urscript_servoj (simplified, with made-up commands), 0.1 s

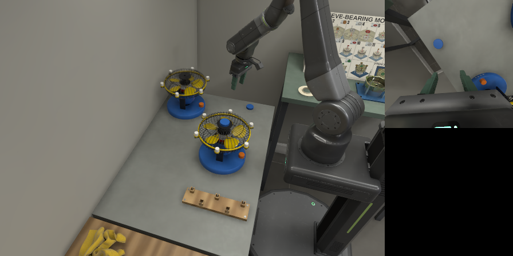R joints 30 39 97 1 39 -7, 431 -285 128, 8 -3 -100, 41 91 1, 54. Torso joints 482. Base. Camera 287 779 862, 24 -68 -69, -95 -31 -2
servoj([0.5233, 0.6828, 1.6985, 0.0244, 0.6742, -0.1235])
rq_move(129)
set_torso([0.482])
set_base([0.000, 0.000, 0.0000])

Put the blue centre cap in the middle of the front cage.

servoj([0.5709, 0.7311, 1.7747, 0.0125, 0.6011, -0.1635])
set_base([0.000, 0.000, 0.0001])
